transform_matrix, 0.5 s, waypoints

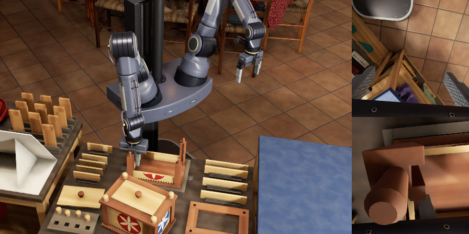R 287 -361 48, 0 0 -100, 75 66 0, 21. L 332 240 282, 0 0 -100, 0 100 0, 110. Base. Camera 1396 -1118 1350, -59 52 -62, 63 77 4
right matrix: -0.658 0.753 0.002 0.287 0.753 0.658 0.001 -0.361 0.000 0.002 -1.000 0.048; gripper: 0.021
left matrix: -1.000 0.000 -0.003 0.332 0.000 1.000 -0.003 0.240 0.003 -0.003 -1.000 0.282; gripper: 0.110
base: 0.000 0.000 0.000

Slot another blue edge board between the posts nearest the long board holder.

right matrix: -0.712 0.702 0.001 0.282 0.702 0.712 0.001 -0.367 0.000 0.001 -1.000 0.095
left matrix: -1.000 0.000 -0.002 0.332 0.000 1.000 -0.003 0.240 0.002 -0.003 -1.000 0.282
